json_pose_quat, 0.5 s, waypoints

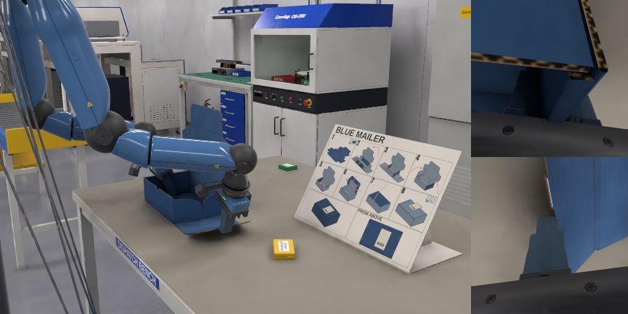R 455 -293 836, 1 40 -92, 1 92 40, 0. L 472 126 820, 37 7 -93, 0 100 8, 24. Base. Camera -144 -1398 1342, 48 84 -24, 87 -50 -1
{"right": {"position": [0.455, -0.293, 0.836], "rotation": [0.005, 0.008, 0.979, 0.205], "gripper": 0.000}, "left": {"position": [0.472, 0.126, 0.820], "rotation": [0.190, 0.009, 0.981, 0.038], "gripper": 0.024}, "base": [0.000, 0.000, 0.000]}

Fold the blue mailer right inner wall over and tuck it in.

{"right": {"position": [0.458, -0.225, 0.919], "rotation": [0.001, 0.009, 0.987, 0.163], "gripper": 0.048}, "left": {"position": [0.473, 0.130, 0.804], "rotation": [0.190, 0.008, 0.981, 0.042]}, "base": [0.000, 0.000, 0.002]}
